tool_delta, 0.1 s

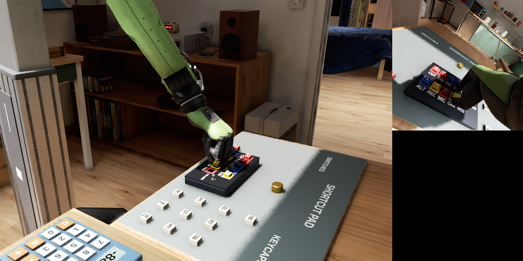R 52 395 781, -2 100 3, 82 3 -57, 3, tips 15 35 124, 15 61 125, 7 45 64, -11 42 57. Base. Camera 445, 0 37 93, 100 0 0

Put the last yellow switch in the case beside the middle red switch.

R500500501500500500497t501508497i501492498m500500500r500500500
